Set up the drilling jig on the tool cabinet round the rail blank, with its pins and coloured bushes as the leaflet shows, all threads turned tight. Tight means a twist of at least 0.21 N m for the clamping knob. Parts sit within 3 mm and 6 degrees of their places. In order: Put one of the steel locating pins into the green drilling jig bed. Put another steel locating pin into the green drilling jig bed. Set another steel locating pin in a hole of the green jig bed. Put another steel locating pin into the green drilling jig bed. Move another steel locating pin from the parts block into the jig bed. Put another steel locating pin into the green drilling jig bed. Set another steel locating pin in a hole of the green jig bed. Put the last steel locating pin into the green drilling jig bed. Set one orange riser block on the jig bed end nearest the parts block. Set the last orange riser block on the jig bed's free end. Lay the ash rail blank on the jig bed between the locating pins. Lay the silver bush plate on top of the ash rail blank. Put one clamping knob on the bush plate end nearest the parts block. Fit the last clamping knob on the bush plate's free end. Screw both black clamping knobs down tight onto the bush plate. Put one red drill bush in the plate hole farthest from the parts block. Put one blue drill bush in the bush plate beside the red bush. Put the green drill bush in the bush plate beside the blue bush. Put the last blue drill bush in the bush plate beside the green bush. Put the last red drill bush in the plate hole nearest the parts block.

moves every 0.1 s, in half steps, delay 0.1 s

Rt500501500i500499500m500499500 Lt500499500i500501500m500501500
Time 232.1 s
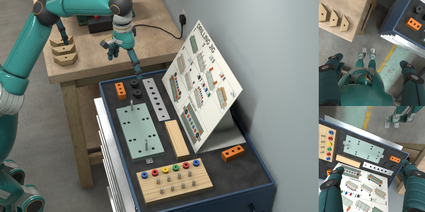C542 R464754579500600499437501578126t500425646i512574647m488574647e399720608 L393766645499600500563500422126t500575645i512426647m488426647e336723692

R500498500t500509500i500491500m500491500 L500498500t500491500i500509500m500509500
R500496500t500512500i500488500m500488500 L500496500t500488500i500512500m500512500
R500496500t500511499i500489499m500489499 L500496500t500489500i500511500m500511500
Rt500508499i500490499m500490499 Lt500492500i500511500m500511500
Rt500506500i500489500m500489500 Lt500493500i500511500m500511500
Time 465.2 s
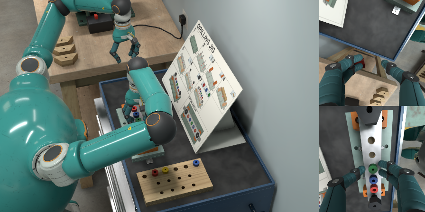C542 R473807567498600499404498473029t500477645i512523647m488523646e492744495 L458794642500600500417500444043t500530646i512471646m488471647e395756677

R505468497500502500500
R519466482500510500500
R538476465500516500500
R562490446500524500500
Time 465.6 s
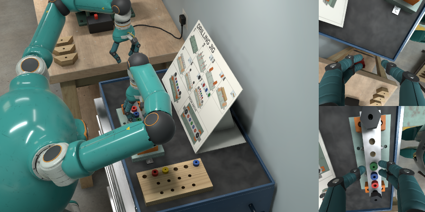C542 R475802566498600499403498476029t500477645i512523647m488523646e491743493 L458794642500600500417500444043t500530646i512471646m488471647e395756677

R577502433500530500500
R583508427500532500500
R581508426500532500500
R581510426500532500500
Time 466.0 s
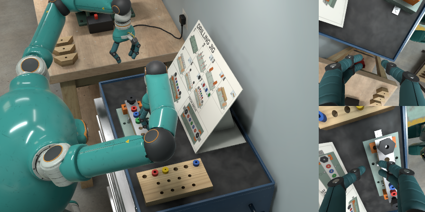C542 R492802551497600500400497499029t500477645i512523647m488523646e490746474 L458794642500600500417500444043t500530646i512471646m488471647e395756677

R583510427500530500500e487514441
R583510427498530499500e486510451
R581510428498532499500e486510457
R575520435500530500500
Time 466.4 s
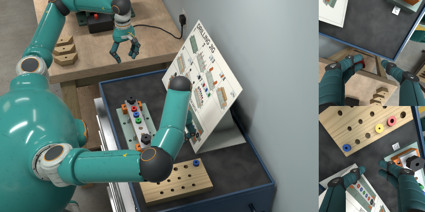C542 R508803537497600501402497520029t500477645i512523647m488523646e488749464 L458794642500600500417500444043t500530646i512471646m488471647e395756677

R565528443501528498500
R541532463499520498500
R519528484498510499500
R505520497500504500500
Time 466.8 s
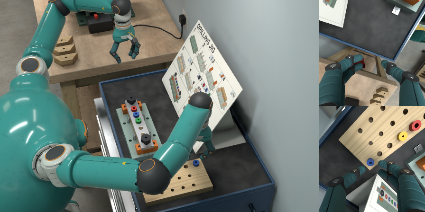C542 R522810525498600501408497539029t500477645i512523647m488523646e487753458 L458794641500600500417500444043t500530646i512471646m488471647e395756677

R502510501
R500504500500502500500
hold
hold
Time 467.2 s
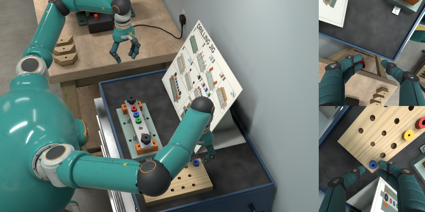C542 R522812525497600501409497541029t500477645i512523647m488523646e487753458 L458794642500600500417500444043t500530646i512471646m488471647e395756677

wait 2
R498508499
R498516499
R500520500
R500518500
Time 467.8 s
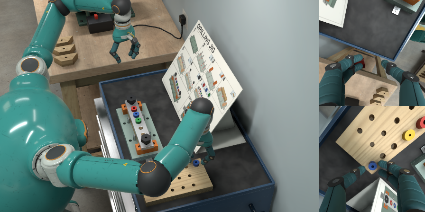C542 R522814525497600501409497541029t500477645i512523647m488523646e487754458 L458794642500600500417500444043t500530646i512471646m488471647e395756677

R500512500
hold
hold
Rt500503500i500495499m500496500
Rt500504500i500494500m500495500
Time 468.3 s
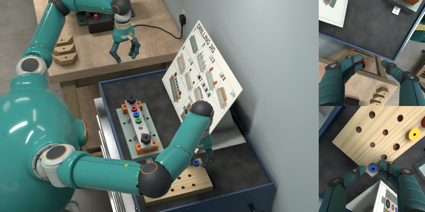C542 R522816525497600501409497541027t500477645i512522647m488522646e488755458 L458794642500600500417500444043t500530646i512471646m488471647e395756677

Rt500504500m500495500
Rt500504500i500495500m500495500
Rt500504500i500495500m500495500
Rt500504500i500494500m500495500
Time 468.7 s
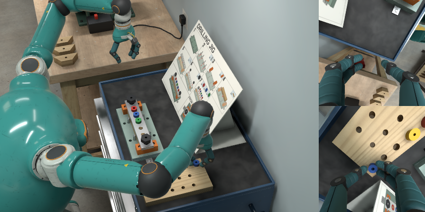C542 R522816525497600501409497541017t500482645i512516647m488517647e488755458 L458794642500600500417500444043t500530646i512471646m488471647e395756677

Rt500504500i500495500m500495500
Rt500502499i500498499m500498499
R500500500t500507497i500495497m500495497
Rt500511495i500492496m500492496
hold
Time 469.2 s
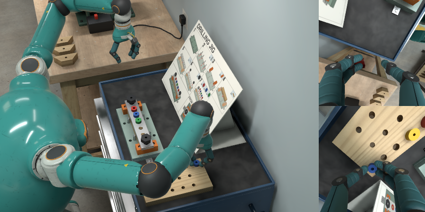C542 R522816525497600501409497541013t500484645i512513646m488514646e488755458 L458794642500600500417500444043t500530646i512471646m488471647e395756677

Rt500511496m500491497
hold
hold
R500484500
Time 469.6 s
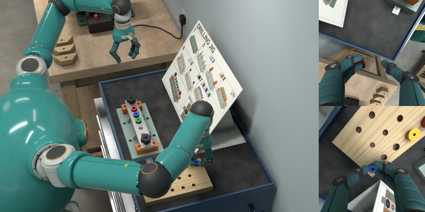C542 R522816525497600501409497541012t500485645i512512646m488514646e488755458 L458794642500600500417500444043t500530646i512471646m488471647e395756677

R498468501
R495454505501494498500
R484450512500486500500
R458454533500478500500
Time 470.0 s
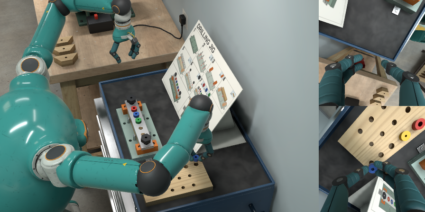C542 R520807526498600501407497536012t500485645i512512646m488514646e487752458 L458794642500600500417500444043t500530646i512471646m488471647e395756677

R435466551500472500500e502478523
R422478562498468499500e506478533
R417486565500466500500e508478541
R415490565500466500500
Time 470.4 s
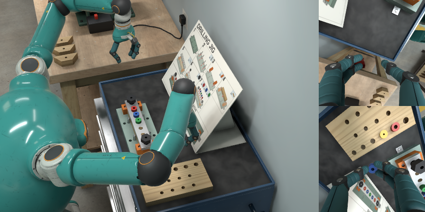C542 R504801538498600500401498514012t500485645i512512646m488514646e488747465 L458794642500600500417500444043t500530646i512471646m488471647e395756677

R415490565499466502500
R414488566499466502500
R417488565502466501500
R422494560502468501500
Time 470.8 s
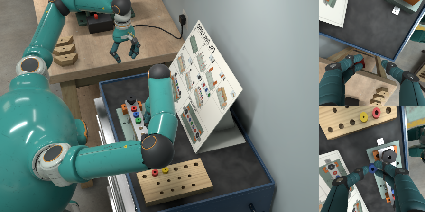C542 R486799552498600499401498489012t500485645i512512646m488514646e490744477 L458794642500600500417500444043t500530646i512471646m488471647e395756677

R431502552499472502500
R455512536499482502500
R479518517502490501500
R495514505
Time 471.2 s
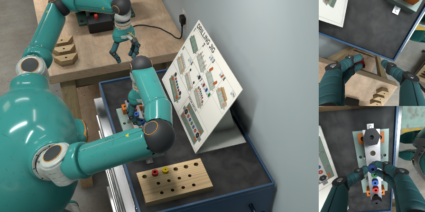C542 R476801560498600499403497475012t500485645i512512646m488514646e491743486 L458794642500600500417500444043t500530646i512471646m488471647e395756677

R498508501500498500500e499498502
Re498494501
hold
hold
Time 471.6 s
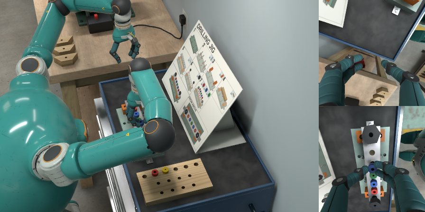C542 R475802560498600499404498473012t500485645i512512646m488514646e491743487 L458794642500600500417500444043t500530646i512471646m488471647e395755677

hold
hold
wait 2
R501504498
R499506498
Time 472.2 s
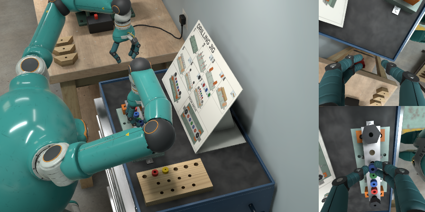C542 R475802560498600499404498473012t500485645i512512646m488514646e491743487 L458794642500600500417500444043t500530646i512471646m488471647e395756677

R499508498
R501510498
R501510498
R500510500
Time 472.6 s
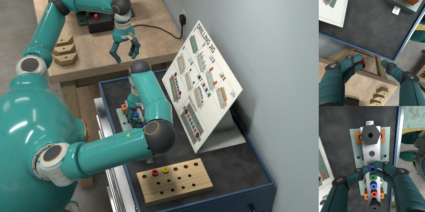C542 R475804560498600499404498473012t500485645i512512646m488514646e491744486 L458794642500600500417500444043t500530646i512471646m488471647e395756677

R500510500
R500512500
R500510500
R500510500
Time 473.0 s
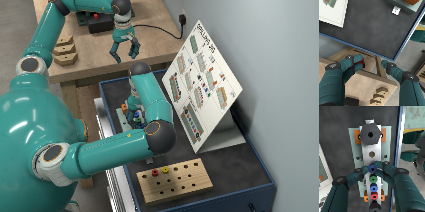C542 R475807560498600499404497473012t500485645i512512646m488514646e492745487 L458794642500600500417500444043t500530646i512471646m488471647e395756677

hold
hold
R500500500
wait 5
Rt500505498i500497499m500495498
Rt500500499i500499500m500499500
Rt500498500i500502500m500502500
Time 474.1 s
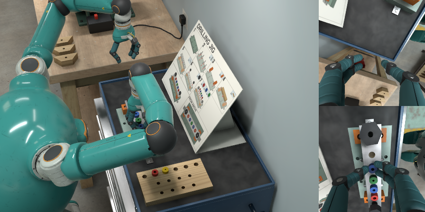C542 R475807560498600499404498473012t500485645i512513646m488514646e492745487 L458794642500600500417500444043t500530646i512471646m488471647e395756677

Rt500498500i500503500m500503500
Rt500497500i500504500m500504500
Rt500494500i500508500m500506500
Rt500493500
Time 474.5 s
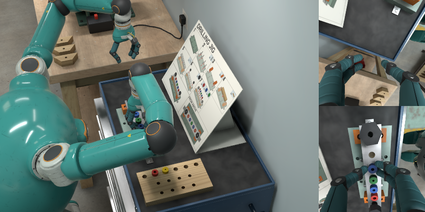C542 R475807560498600499404498473017t500482645i512515646m488517646e492745487 L458794642500600500417500444043t500530646i512471646m488471647e395756677

Rt500496500
hold
Rt500500501
hold
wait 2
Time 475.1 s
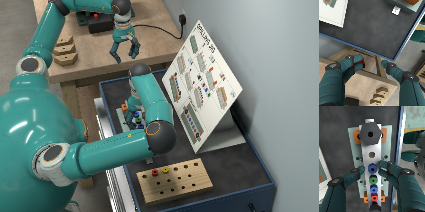C542 R475807560498600499404498473029t500476646i512522646m488522647e492745487 L458794642500600500417500444043t500530646i512471646m488471647e395756677

R500484500
R501466496500502500500
R506456477500514500500
R512458456500528500500
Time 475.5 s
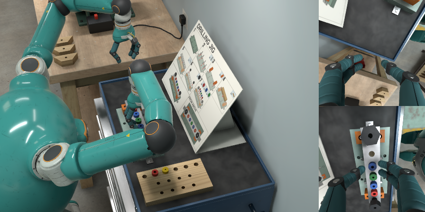C542 R475802559498600499403498475029t500476646i512522646m488522647e491744486 L458794642500600500417500444043t500530646i512471646m488471647e395756677

R517474436500534500500
R520492423499536502500
R521502419499538502500
R521504419500538500500
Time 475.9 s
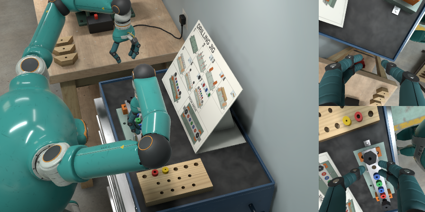C542 R479798545497600500400497500029t500476646i512522646m488522647e488742472 L458794642500600500417500444043t500530646i512471646m488471647e395756677

R520506416500536500500
R520506416500536500500e460512417
R521510419498536499500e458512425
R522516423498536499500
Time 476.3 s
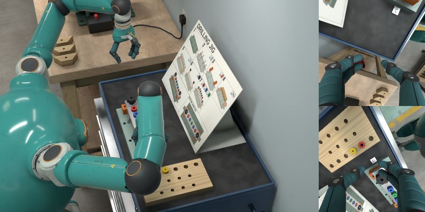C542 R484799525498600501405497531029t500476646i512522646m488522647e478746449 L458794641500600500417500444043t500530646i512471646m488471647e395755677

R516538438499536502500
R511554457500534500500
R506550479498526499500
R502534494500516500500
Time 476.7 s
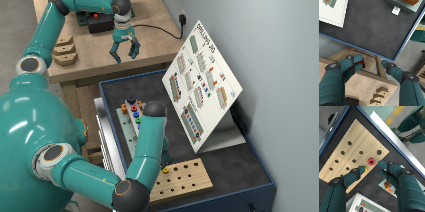C542 R487809515498600502415497553029t500476646i512522646m488522647e473751440 L458794641500600500417500444043t500530646i512471646m488471647e395755677

R502520501500508500500
R500512500
hold
hold
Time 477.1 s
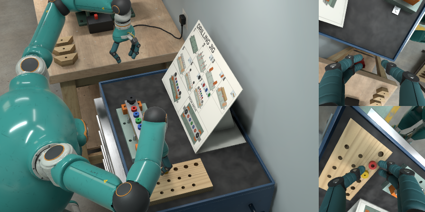C542 R487812515498600502417497556029t500476646i512522646m488522647e473751440 L458794642500600500417500444043t500530646i512471646m488471647e395755677

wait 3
R502508501
R501516502
R499520502
R500516500
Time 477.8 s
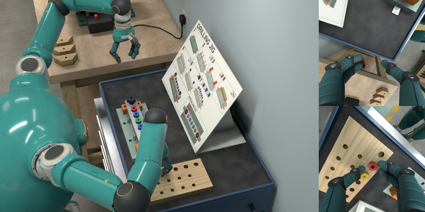C542 R487815515498600502417497556029t500476646i512522646m488522647e474752440 L458794642500600500417500444043t500530646i512471646m488471647e395755677

hold
R500502500
Rt500505500i500496500m500496500
Rt500506500m500495500
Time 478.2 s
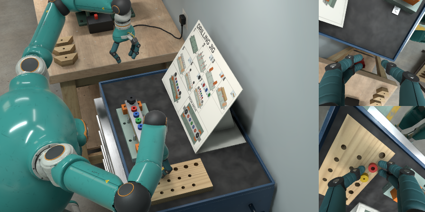C542 R487816515498600502417497556029t500476646i512522646m488522647e474752440 L458794642500600500417500444043t500530646i512471646m488471647e395755677

Rt500506500i500496500m500495500
Rt500506500i500496500m500495500
Rt500506500i500496500m500495500
Rt500506500i500496500m500495500
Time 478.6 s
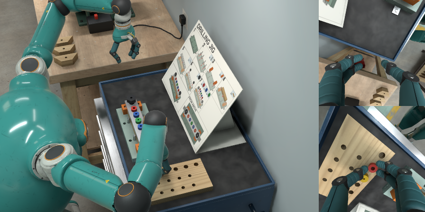C542 R487816515498600502417497556015t500484646i512517646m488516647e474752440 L458794642500600500417500444043t500530646i512471646m488471647e395755677

Rt500500499i500495500m500500499
Rt500505498i500497499m500496499
Rt500510496i500495498m500493497
Rt500512495i500494497m500491497
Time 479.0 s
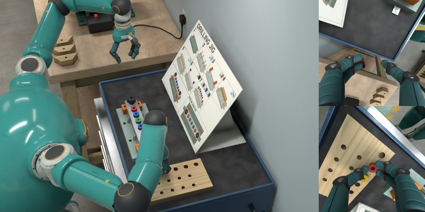C542 R487816515498600502417497556013t500485646i512515647m488516647e474752440 L458794642500600500417500444043t500530646i512471646m488471647e395755677

Rt500509497i500495498m500493498
Rt500508497i500494498
hold
Rt500509497
